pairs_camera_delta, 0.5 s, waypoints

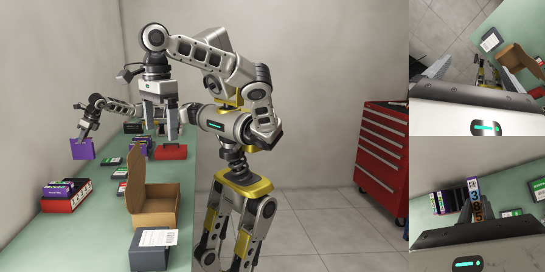R -573 19 1278, -47 83 29, 5 -31 95, 21. L -106 -16 664, 3 95 30, -58 -23 78, 110. Base. Camera 635, -3 -95 -30

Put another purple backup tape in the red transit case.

R: position x=-33 y=+47 z=-105 rotation rx=-0.4 ry=+0.4 rz=+0.6 grip=-9 | L: position x=+0 y=+0 z=+0 rotation rx=+0.1 ry=+0.0 rz=+0.0 | base forward=+0 left=+0 turn_left=+0.0
